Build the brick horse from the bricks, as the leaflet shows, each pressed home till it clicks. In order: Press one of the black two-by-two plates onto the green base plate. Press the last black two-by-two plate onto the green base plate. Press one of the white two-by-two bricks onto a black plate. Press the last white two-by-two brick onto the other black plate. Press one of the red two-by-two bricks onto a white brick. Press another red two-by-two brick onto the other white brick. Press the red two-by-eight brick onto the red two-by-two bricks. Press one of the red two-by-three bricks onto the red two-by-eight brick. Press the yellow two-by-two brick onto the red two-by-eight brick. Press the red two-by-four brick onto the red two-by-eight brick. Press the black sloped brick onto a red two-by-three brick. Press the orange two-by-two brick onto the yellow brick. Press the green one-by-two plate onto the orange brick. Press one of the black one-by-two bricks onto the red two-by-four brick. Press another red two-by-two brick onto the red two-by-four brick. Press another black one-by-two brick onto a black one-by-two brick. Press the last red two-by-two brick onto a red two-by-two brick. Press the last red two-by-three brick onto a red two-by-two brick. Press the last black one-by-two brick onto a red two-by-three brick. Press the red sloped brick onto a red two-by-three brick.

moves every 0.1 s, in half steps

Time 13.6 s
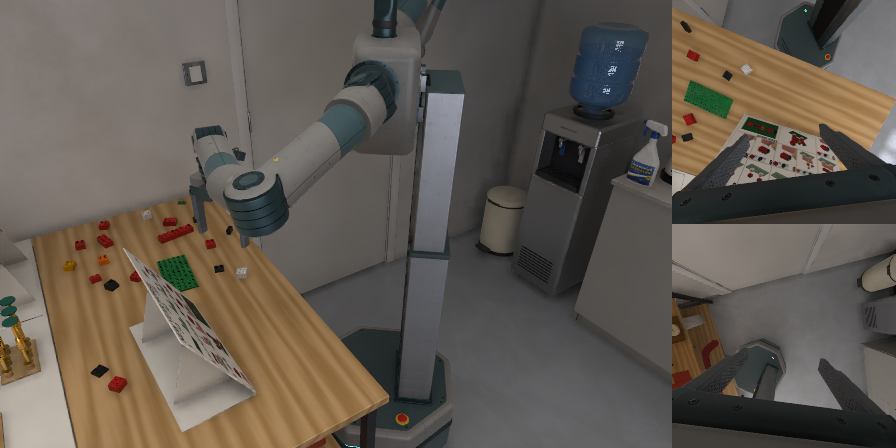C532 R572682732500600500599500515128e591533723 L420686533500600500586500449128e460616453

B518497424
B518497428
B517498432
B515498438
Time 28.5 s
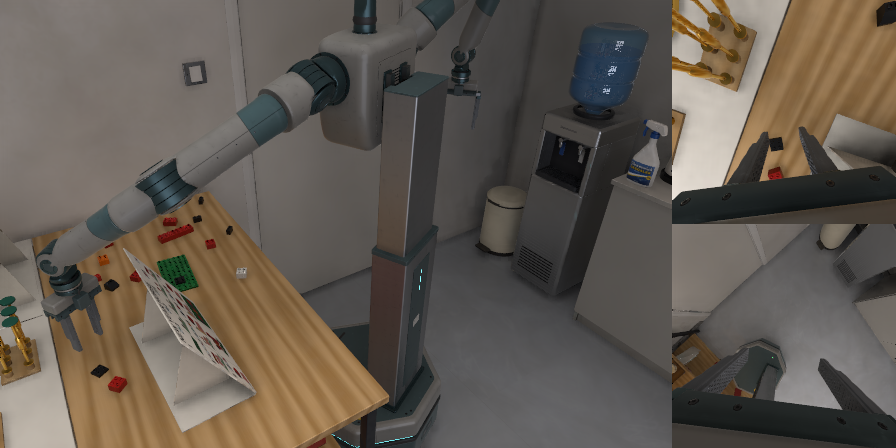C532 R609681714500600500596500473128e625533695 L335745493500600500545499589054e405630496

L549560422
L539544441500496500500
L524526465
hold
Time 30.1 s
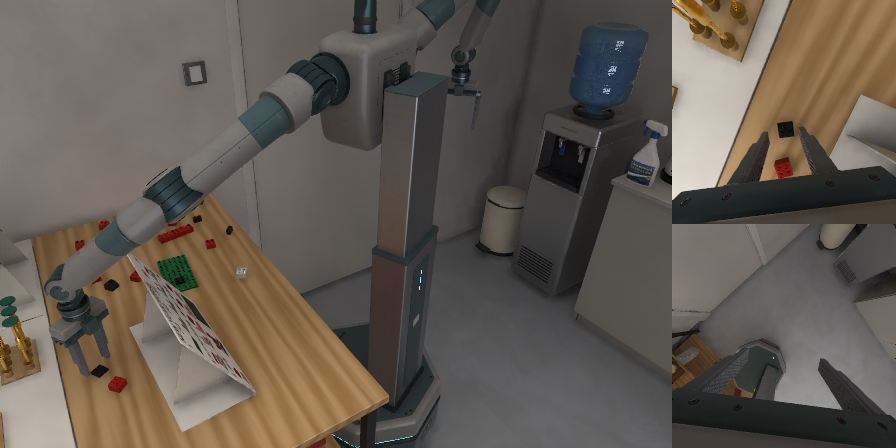C532 R609681714500600500596500473128e625533695 L341753483500600500543500590054e408635495

L505532509
L503524506
hold
L500502500500500500500
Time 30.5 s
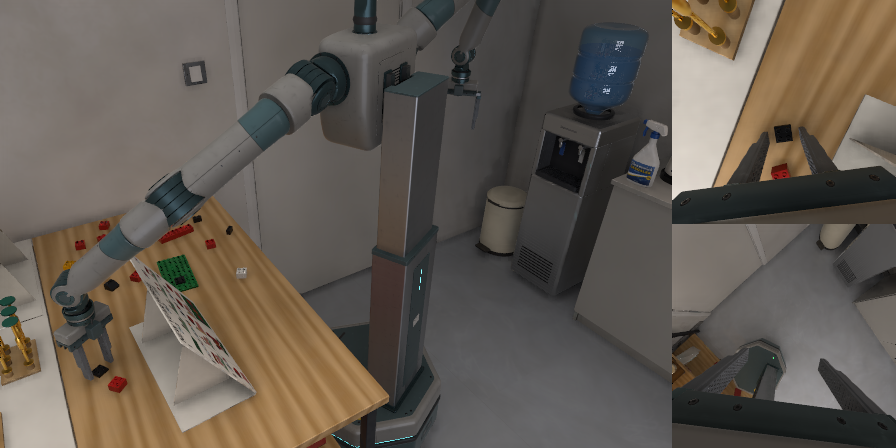C532 R609681714500600500596500473128e625533695 L341758484500600500543500590054e408639497

hold
L502498502
hold
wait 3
L502500500
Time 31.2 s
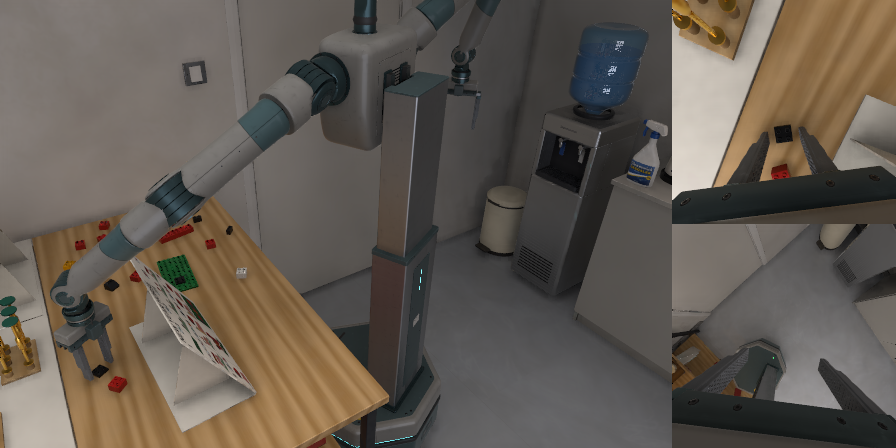C532 R609681714500600500596500473128e625533695 L341758484500600500543500590054e408639498

hold
hold
hold
L500498502500500500460
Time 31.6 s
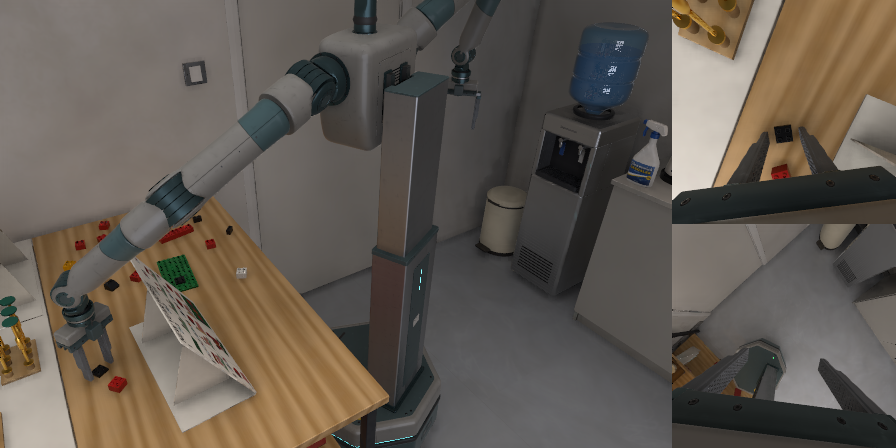C532 R609681714500600500596500473128e625533695 L341758484500600500543500590049e407639498

L500498502500500500460
L500496502500500500466
hold
L502492500
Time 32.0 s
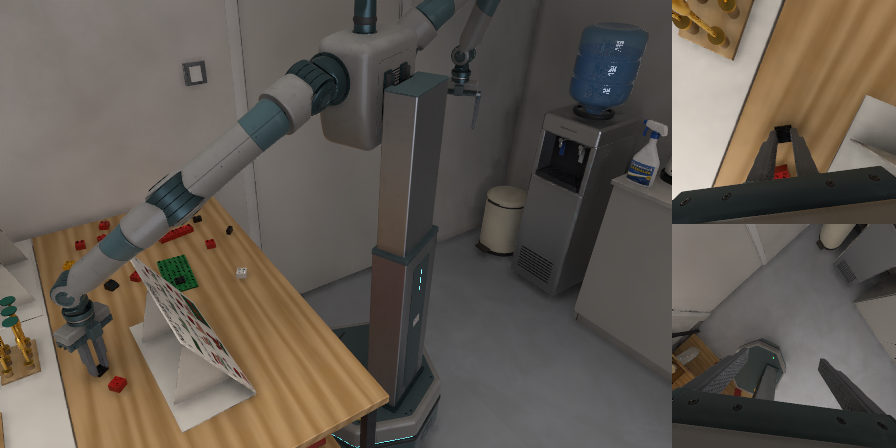C532 R609681714500600500596500473128e625533695 L341758484500600500543500590024e407639498

L500472504
L495450511
L479444531500502500500
L462452555500506500500
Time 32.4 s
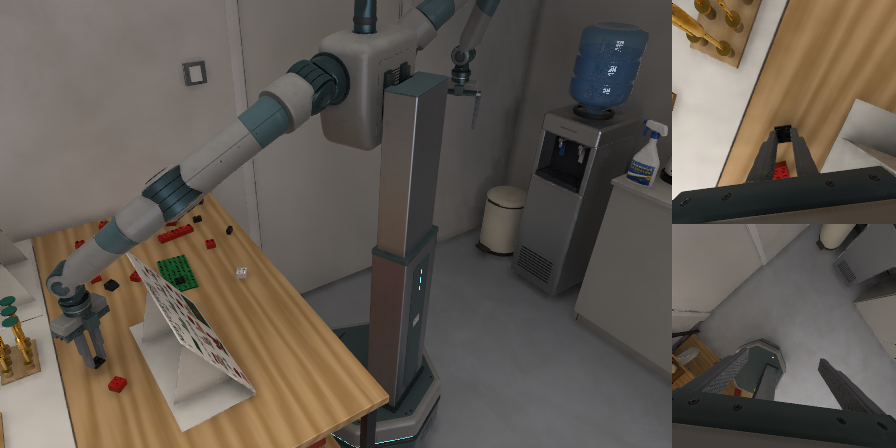C532 R609681714500600500596500473128e625533695 L339751487500600500544500590024e408634495

L446466585500510500500
L436474604500514500500
L434478619500518500500
L436478626500520500500
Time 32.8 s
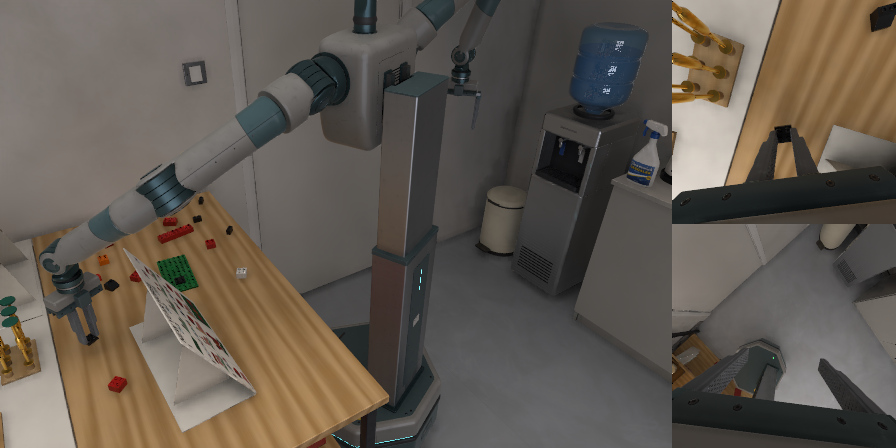C532 R609681714500600500596500473128e625533695 L329747505500600500551500586024e402635501

L443478630500520500500
L453478632500522502500e458506555
L464480635500522502500
L476482638500524500500
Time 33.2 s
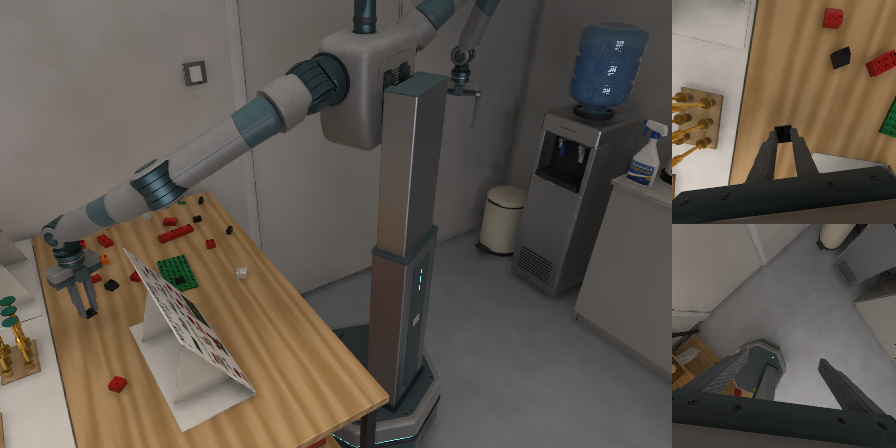C532 R609681714500600500596500473128e625533695 L321744527500600500562500579024e395636511

L490486640500524500500
L505492642500524500500
L521496641500524500500
L532498637502524500500
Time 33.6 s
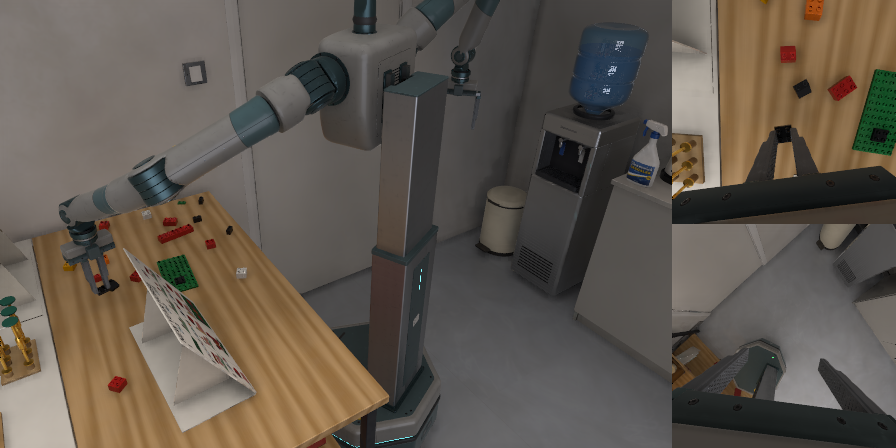C532 R609682714500600500596500473128e625533695 L322743551500600499572501569024e392638518

L548502631502524500500
L560506628502524500500
L571510622500524500500
L580512617500522500500
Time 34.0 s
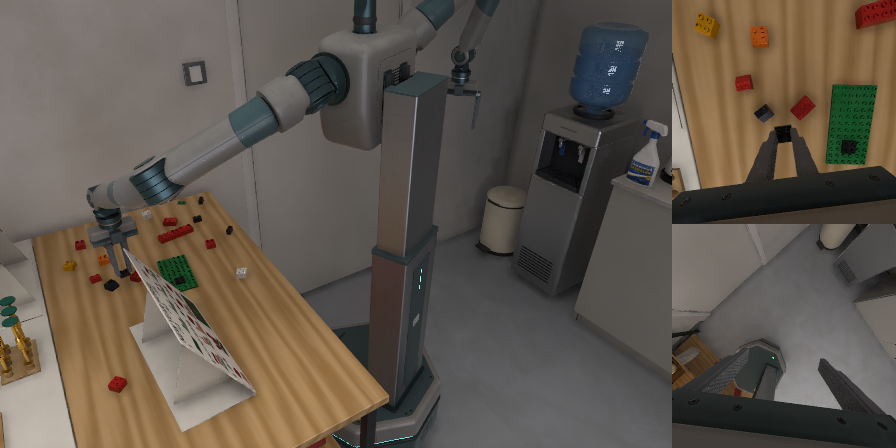C532 R609682714500600500596500473128e625533695 L332745572499600500581501558024e390640522

L590514610500522500500
L597514603502520498500
L602516597502518498500
L603518588502514498500
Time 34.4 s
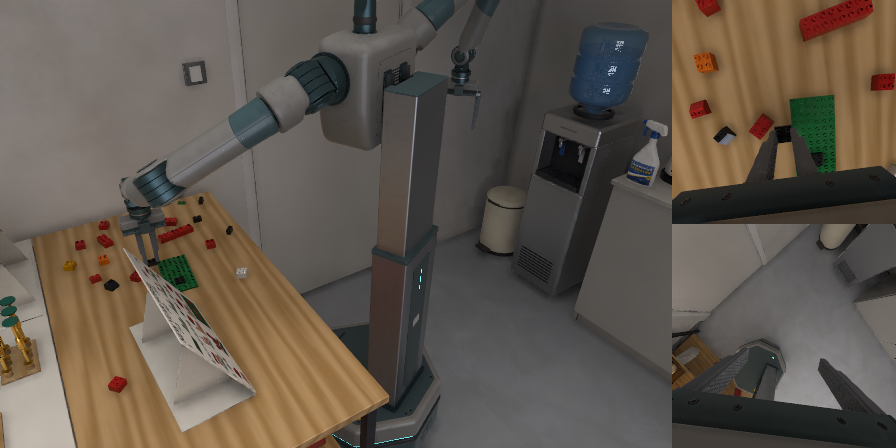C532 R609682714500600500596500473128e625533695 L346747588499600500587501549024e391643525

L589520572500510500500
L567522552e500518520
L540522531
L520520514
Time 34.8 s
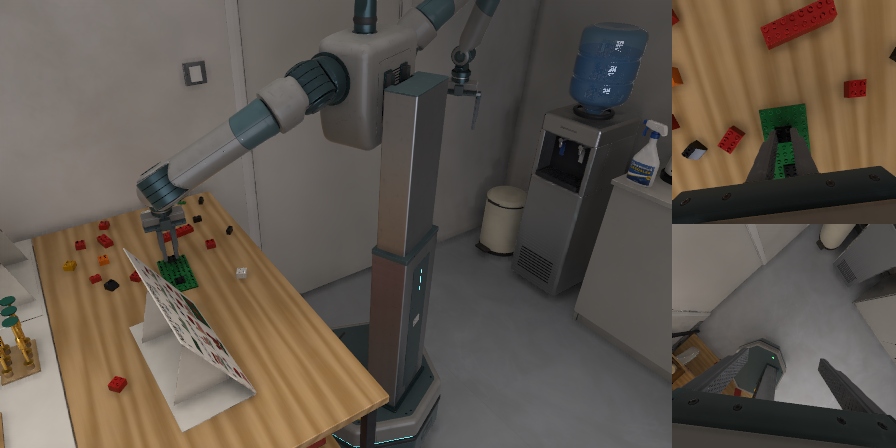C532 R609682714500600500596500473128e625533695 L359751598499600500589501546024e391647528

hold
hold
L502500498
hold
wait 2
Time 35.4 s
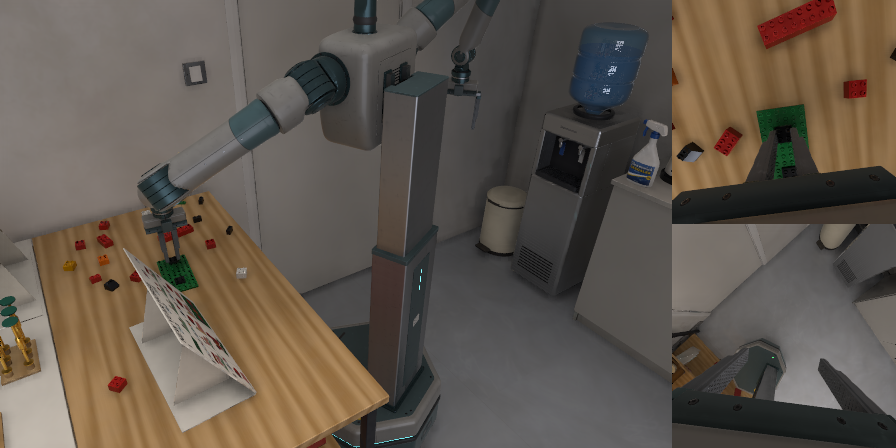C532 R609682714500600500596500473128e625533695 L359752598500600500589500546024e391647529

hold
L502500498
L502500496
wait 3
L500506498
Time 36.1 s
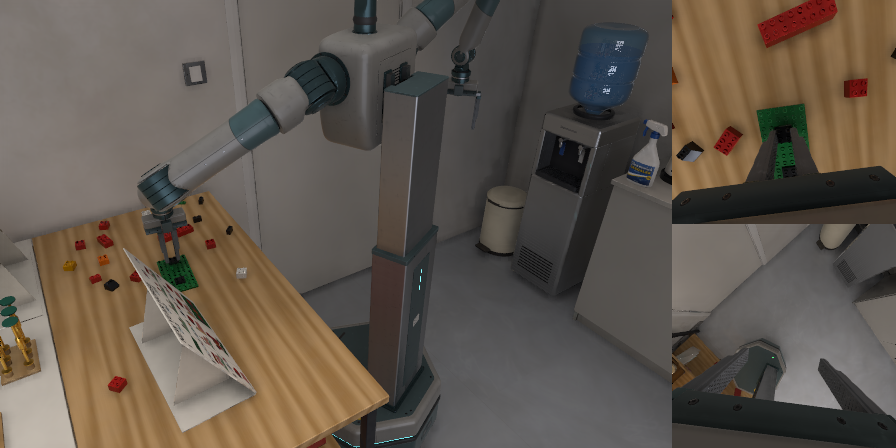C532 R609682714500600500596500473128e625533695 L359753598500600500589500546024e391647529

L500512498
L500512498
L500508500
hold
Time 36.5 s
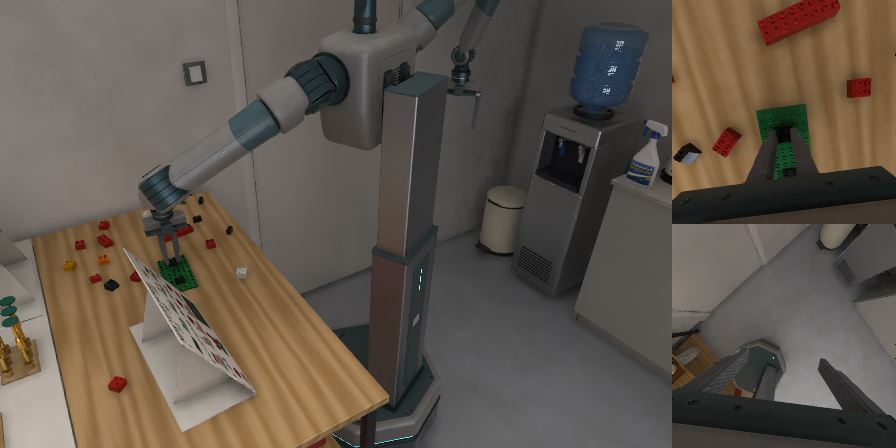C532 R609682714500600500596500473128e625533695 L359755598500600500589500546024e391648529

hold
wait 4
L504500500
L504502500
L502504500
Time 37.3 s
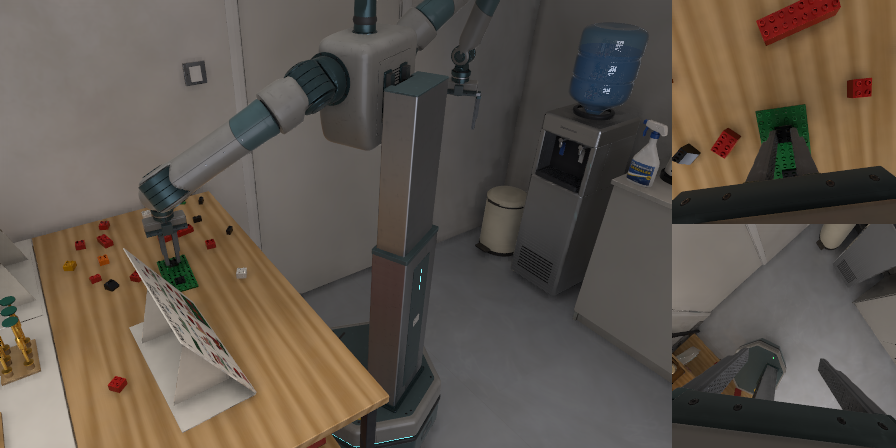C532 R609682714500600500596500473128e625533695 L359755598500600500589500546024e392649530

L502506500
L500508500
L502514498
L502518498
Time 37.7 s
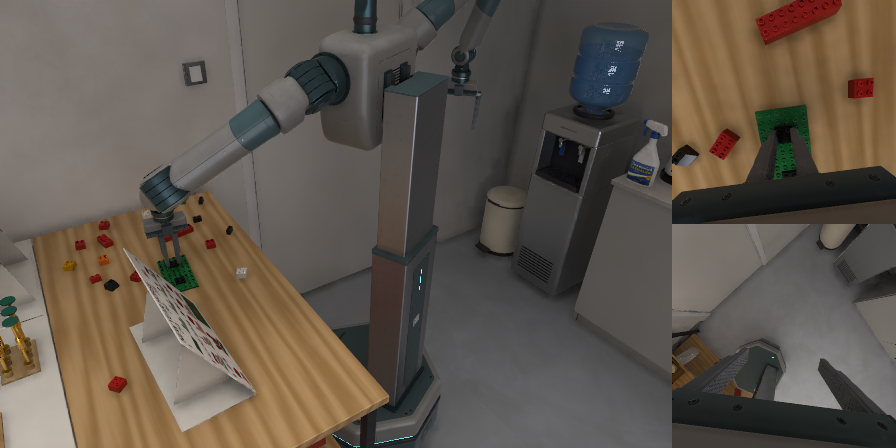C532 R609682714500600500596500473128e625533695 L359756598500600500589500546024e392649530

L502520498
L502514498
L502506498
L502500498
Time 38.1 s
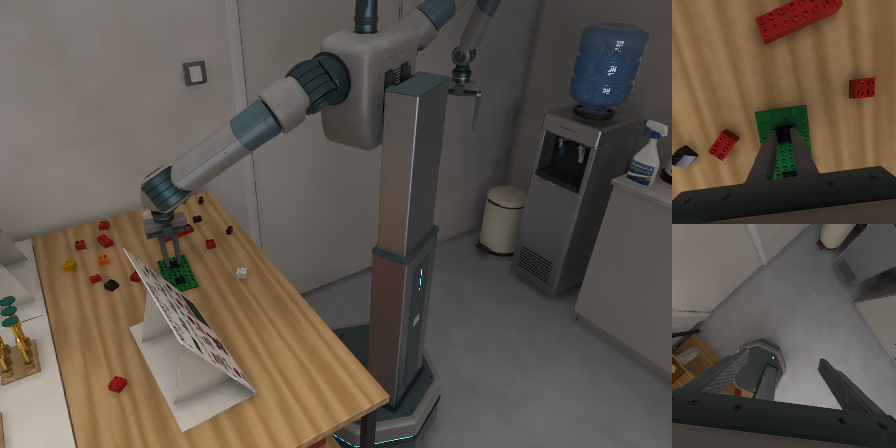C532 R609682714499600500596501473128e625533695 L359757598499600500589501546024e392650530

L502498498
hold
hold
hold
L502498498500500498514
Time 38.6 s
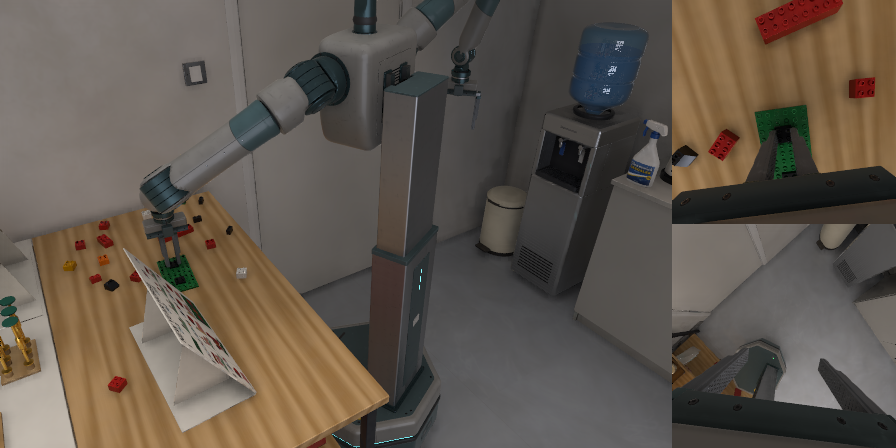C532 R609682714500600500596500473128e625533695 L359757598499600500589501546024e392649530

L500498500500500498513
L500498500
hold
L506488497
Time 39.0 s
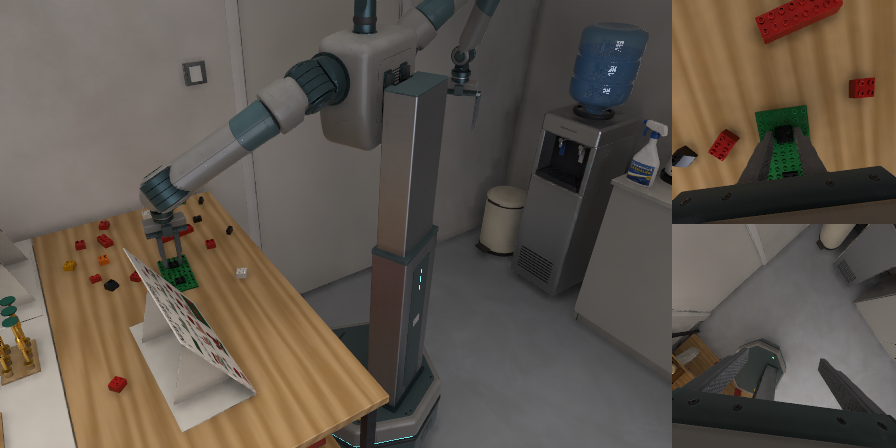C532 R609682714500600500596500473128e625533695 L359757598500600500589500546037e392649530

L514468496500502500500
L533456492500506502500
L561458487500512500500
L593470483500518500500
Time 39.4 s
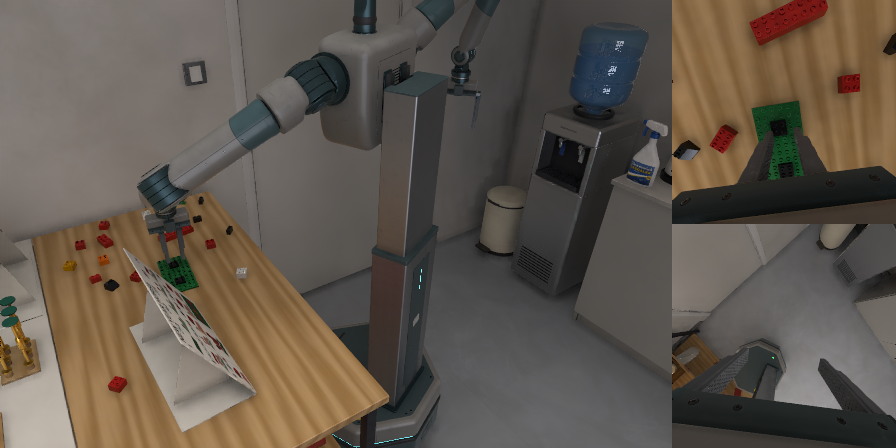C532 R609682714500600500596500473128e625533695 L364751597500600500590500543037e392646526

L614478476500524500500
L626486475500528500517
L632492474500530498500
L634500474500530498500
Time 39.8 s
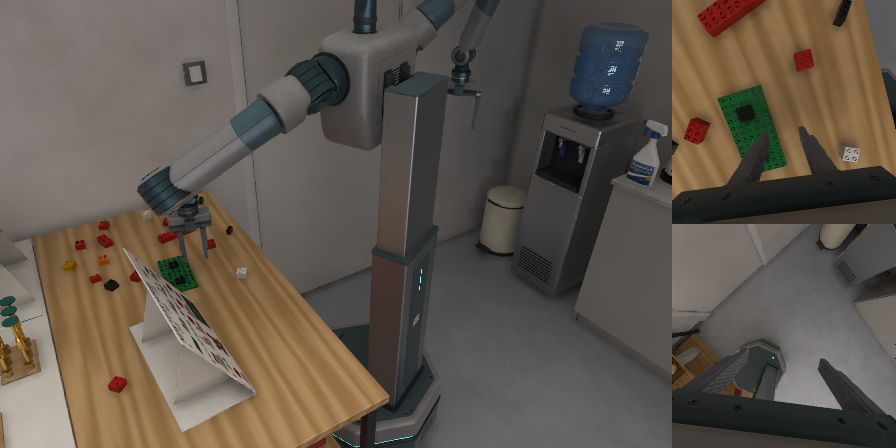C532 R609682714500600500596500473128e625533695 L383748593499600500596501529054e396645517

L634506474500530498500
L632512474502528498500e523508473
L628516475502528498500e522512479
L612516479500522498500
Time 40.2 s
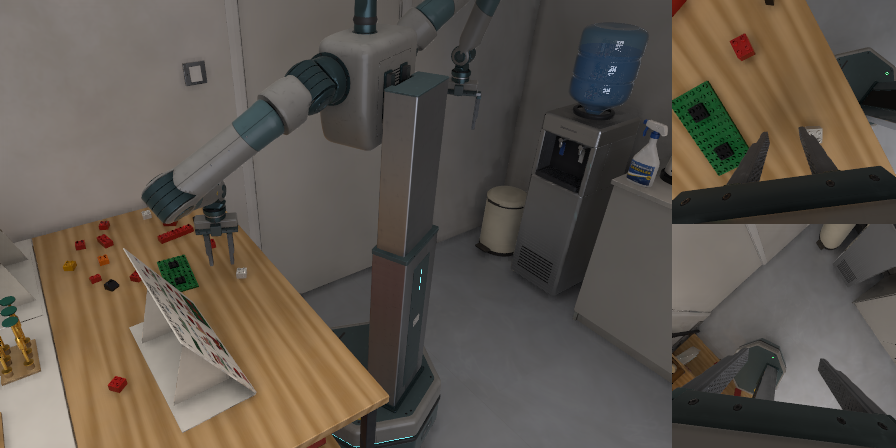C532 R609682714500600500596500473128e625533695 L405750588500600500599500512054e400646512

L591514483500516500500
L561510489
L535506492
L514502496500502498500
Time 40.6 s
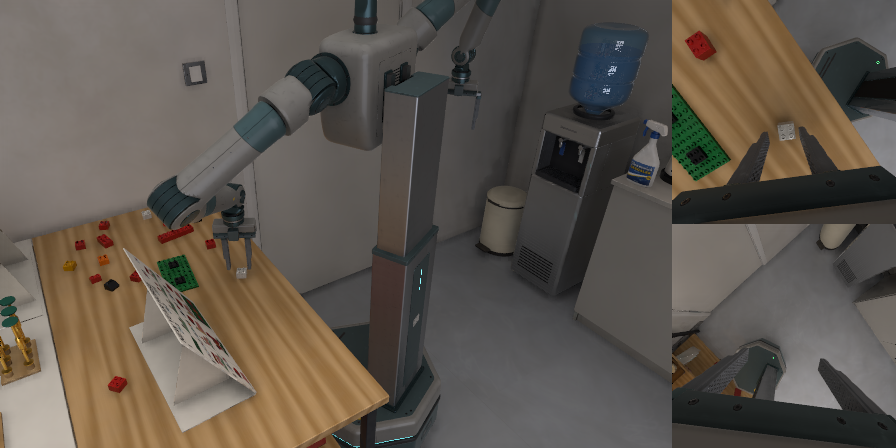C532 R609682714500600500596500473128e625533695 L417752586499600500600501505054e402649511

hold
hold
hold
L502516500
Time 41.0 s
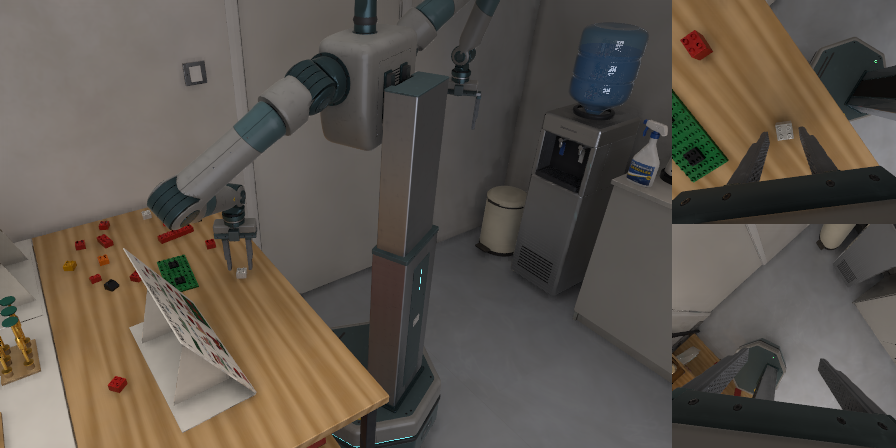C532 R609682714500600500596500473128e625533695 L418752586500600500600500505054e402649511

L504532502500502502500
L504536502
L504528500
hold
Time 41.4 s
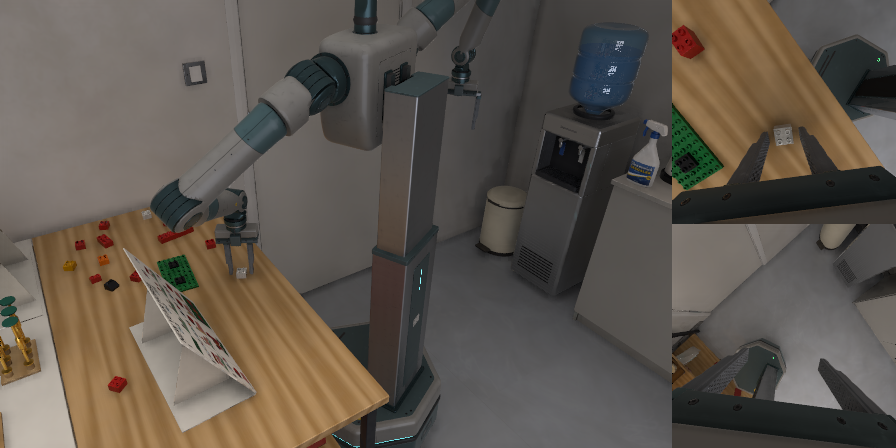C532 R609682714500600500596500473128e625533695 L418757586500600500600500504054e403652512

hold
hold
hold
L500500500500500500460
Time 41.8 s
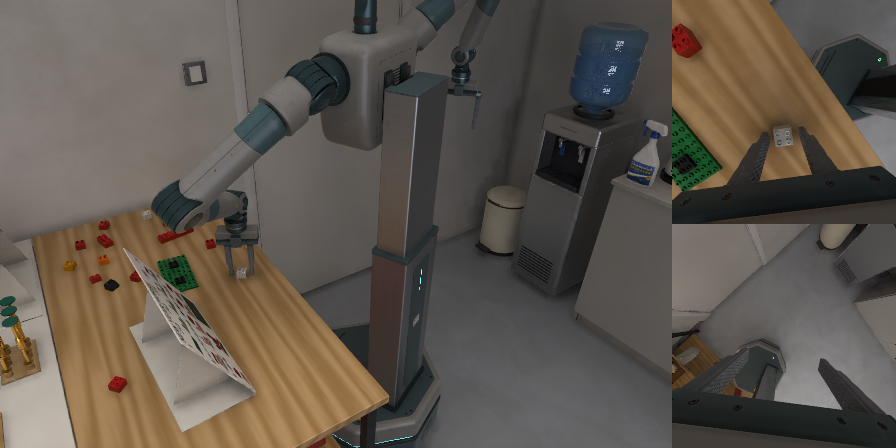C532 R609682714500600500596500473128e625533695 L419758586500600500600500504049e404652512

L500500500500500500460
L500500500500500500466
hold
L498486498
L496460497
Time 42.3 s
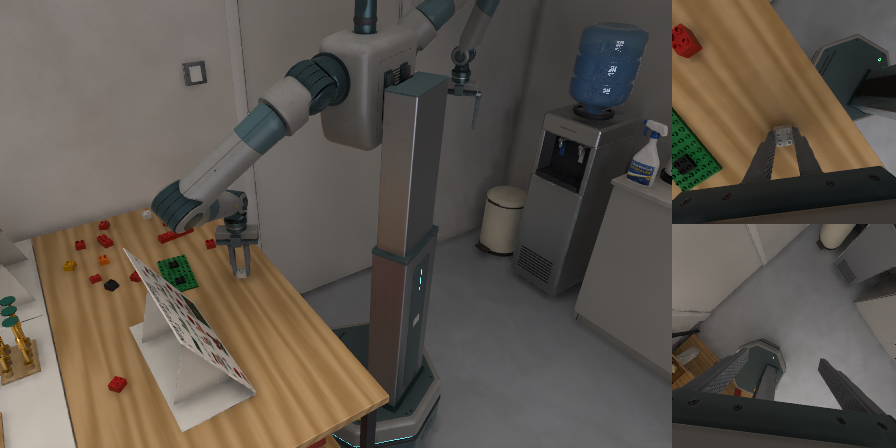C532 R609682714500600500596500473128e625533695 L419758586500600500600500504030e404652512

L477444495500494500500
L450444490500488500500
L419456481500478498500
L390468477502470498500
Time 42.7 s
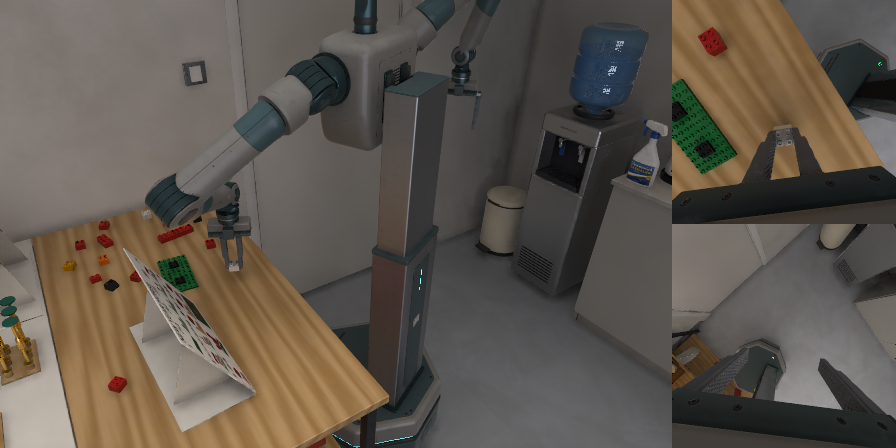C532 R609682714500600500596500473128e625533695 L412749584500600500600500510030e402646509

L372476473502466500500e484448484
L364484472500462500500
L362492470500462502500
L364502472500462502500
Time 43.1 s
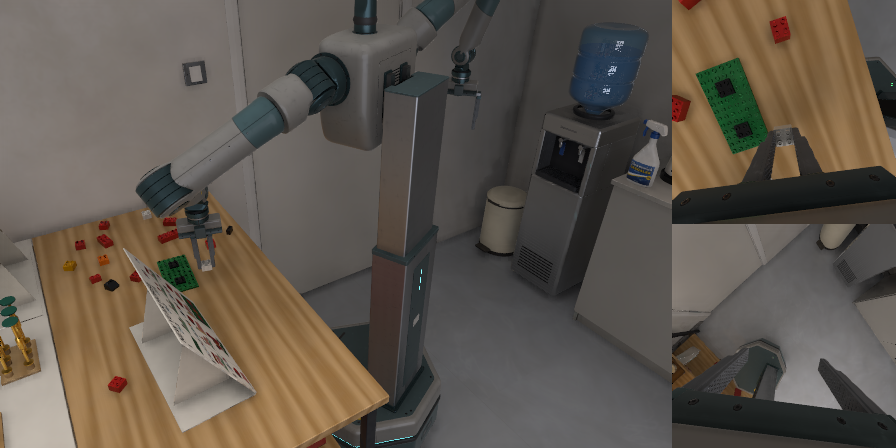C532 R609682714500600500596500473128e625533695 L389747580501600500595499530030e399638507

L380510474500468502500
L405518479500478502500
L438520485500486502500
L467520492
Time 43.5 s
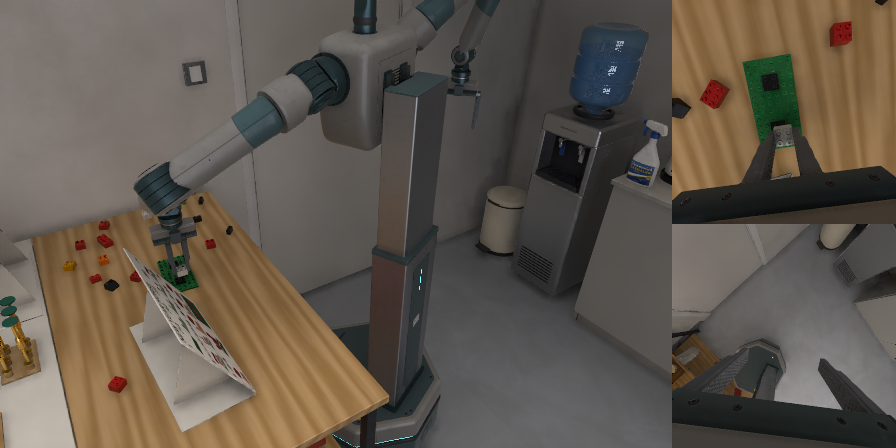C532 R609682714500600500596500473128e625533696 L372749577501600500590499544030e398638509

L487514495
hold
hold
hold
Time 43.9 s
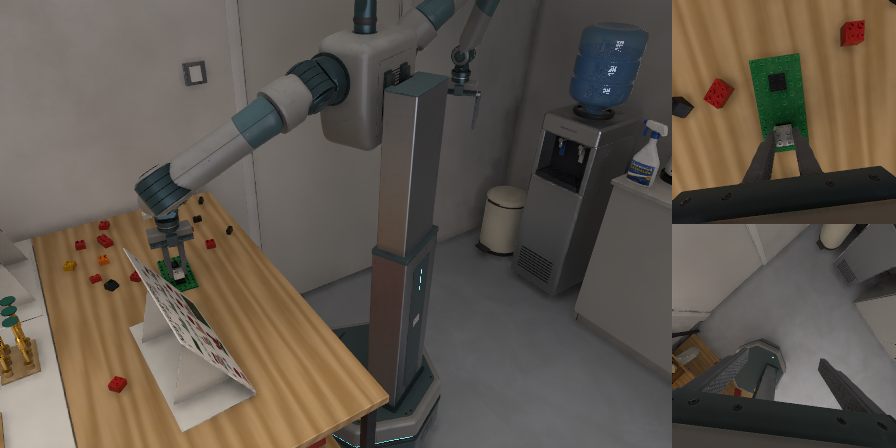C532 R609682714500600500596500473128e625533695 L370751576500600500589500546030e398639510

L502508498500502500500
L504516498
L504518498
L502510498500502500500
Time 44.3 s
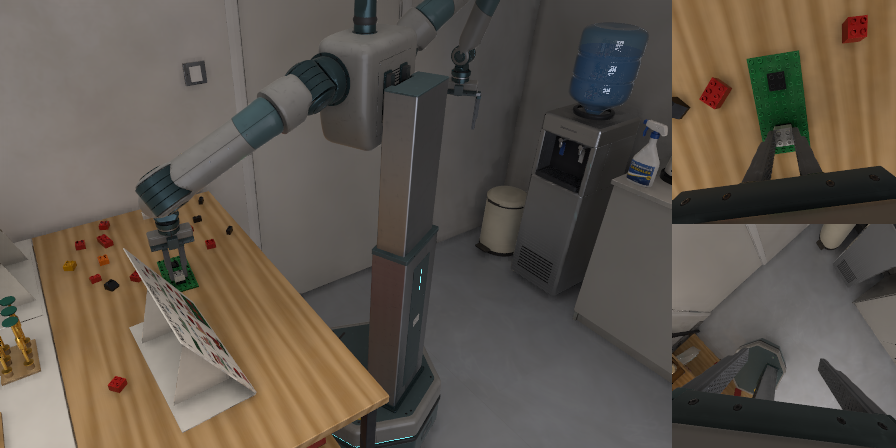C532 R609682714500600500596500473128e625533695 L370754576500600500589500545030e398640510

L502504500
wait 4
L502498500
L504496500
L504498500
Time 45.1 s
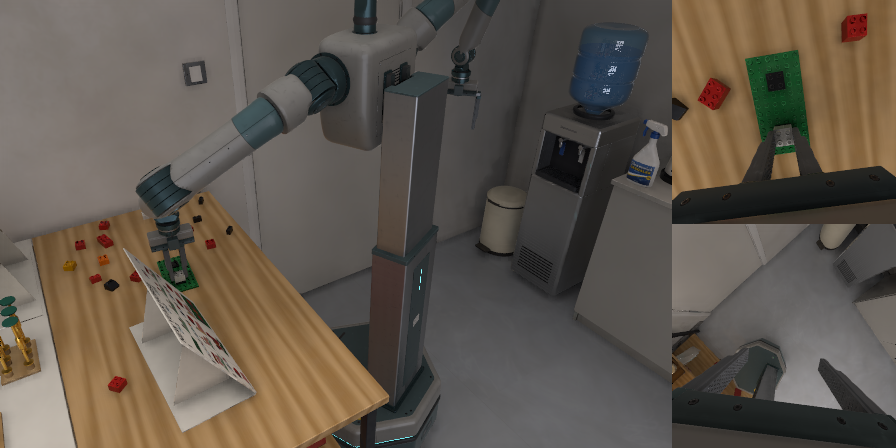C532 R609682714500600500596500473128e625533695 L370754576500600500590500544030e398641510

L502500500
L502504500
L500508500
L502514500
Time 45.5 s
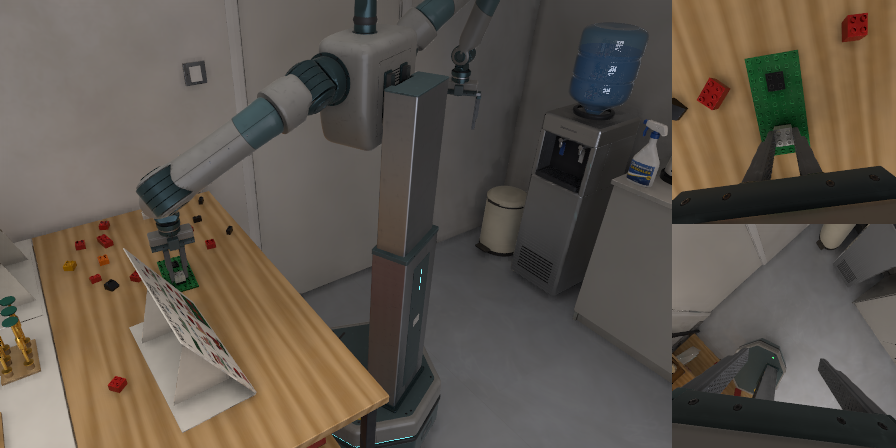C532 R609682714500600500596500473128e625533695 L370754576500600500590500544030e398641511

L502522500
hold
hold
L502508498
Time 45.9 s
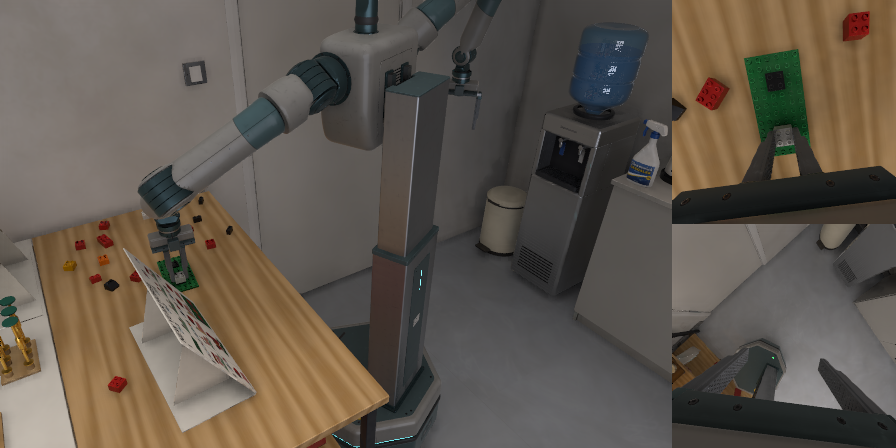C532 R610682714499600500596501473128e625533695 L370755576500600500590500544030e398642511

L502502498
L502500498
hold
hold
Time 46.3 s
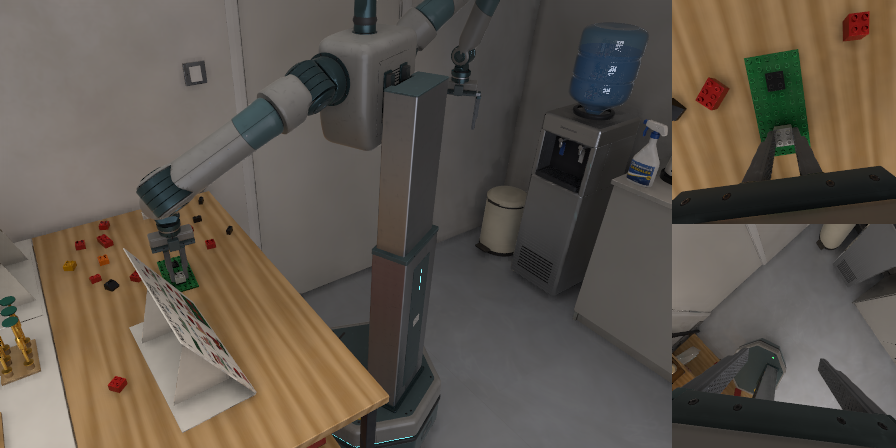C532 R609682714500600500596500473128e625533695 L370755576500600500590500544030e398641511

hold
L502500500500500500514
L502500500500500500513
L500500500
